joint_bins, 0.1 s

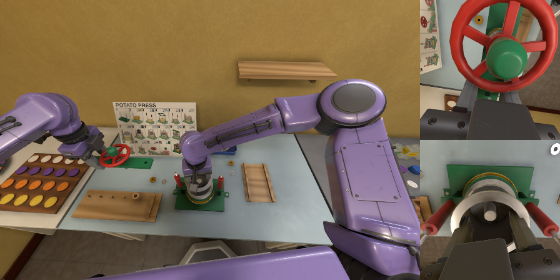R joints 119 14 63 112 -47 -75 103, 380 9 153, 0 0 -100, 6 -100 0, 61. L joints 118 76 77 117 -35 -124 -15, 428 328 264, 0 0 -100, -99 15 0, 35. Torso joints 756. Base. Head -6 49. Camera 129 -8 669, 66 -7 -75, -11 -99 0

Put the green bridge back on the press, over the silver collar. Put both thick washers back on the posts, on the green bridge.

128 128 128 128 128 128 128 175 128 128 128 128 128 128 128 1 128 128 128 128 128 128
